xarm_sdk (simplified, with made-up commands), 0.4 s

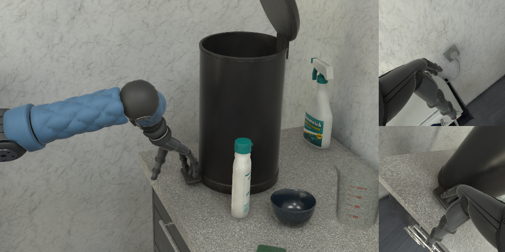R 272 -692 48, -5 10 -99, 33 -94 -11, 96, tips 17 -13 122, 29 106 123, 6 108 125, -18 107 121. L 495 -53 328, 0 0 -100, -100 0 0, 96, tips 17 13 122, 29 -106 123, 6 -107 125, -18 -107 121. Camera -1305 -377 958, 88 -21 -43, -23 -97 0
right.set_servo_cartesian([271.8, -692.1, 47.7, -173.7, 0.6, 19.4])
right.set_gripper_position(850)
right.move_thumb(16.8, -12.7, 121.9)
right.move_index(29.1, 106.0, 123.5)
right.move_middle(5.6, 107.8, 124.5)
right.move_ring(-18.0, 106.8, 121.1)
left.set_servo_cartesian([494.9, -52.6, 328.3, 179.9, 0.0, -89.9])
left.set_gripper_position(850)
left.move_thumb(16.9, 12.6, 122.0)
left.move_index(29.1, -106.0, 123.5)
left.move_middle(5.6, -106.9, 124.6)
left.move_ring(-18.0, -107.0, 121.0)

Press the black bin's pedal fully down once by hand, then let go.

right.set_servo_cartesian([271.1, -689.0, 54.9, -170.1, 0.1, 19.9])
right.move_middle(5.6, 105.1, 127.0)
left.set_servo_cartesian([496.1, -56.1, 327.8, 179.9, 0.0, -89.9])
